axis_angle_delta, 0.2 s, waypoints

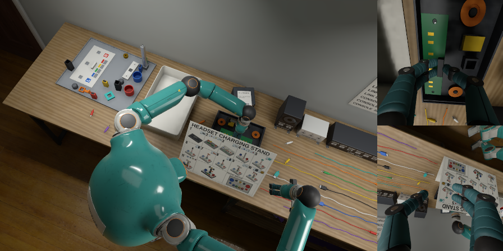R 495 -275 331, 14 29 -95, -89 46 0, 46, tips 0 -32 145, 12 31 147, -12 31 146. L 571 84 59, -2 -1 -100, 75 66 -3, 7, tips 0 13 145, 12 -11 146, -12 -11 146. Base. Camera -16 -301 1492, 24 34 -91, 88 -47 6

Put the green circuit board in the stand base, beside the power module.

right position: 0.0 0.0 0.0; gripper: 4.6; thumb: 0.0 0.0 0.0; index: 0.0 0.1 0.0; middle: 0.0 0.0 0.0
left position: 0.0 0.0 0.1; rotation: -0.52 -0.85 0.13 0.2; gripper: 0.0; thumb: 0.0 -1.4 -0.7; index: 0.0 1.2 -0.5; middle: 0.0 1.2 -0.5
base: 0.0 0.0 0.0
